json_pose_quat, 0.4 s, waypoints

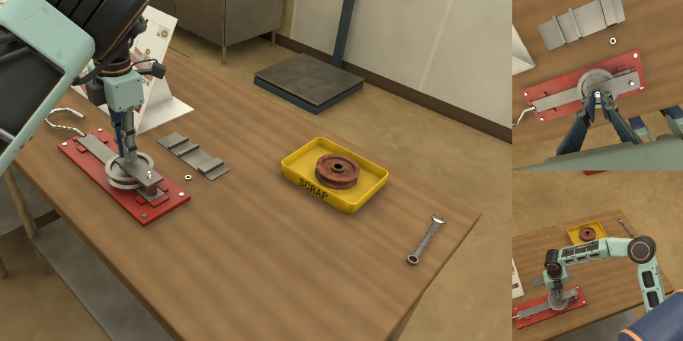R 466 266 89, 0 0 -100, -6 -100 0, 12. Base. Camera 129 -385 619, 58 51 -63, 69 -72 6
{"arm": {"position": [0.466, 0.266, 0.089], "rotation": [0.002, -1.000, 0.031, -0.001], "gripper": 0.012}, "base": [0.000, 0.000, 0.000]}

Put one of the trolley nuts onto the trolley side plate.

{"arm": {"position": [0.468, 0.267, 0.088], "rotation": [0.002, -0.967, 0.254, -0.003], "gripper": 0.000}}
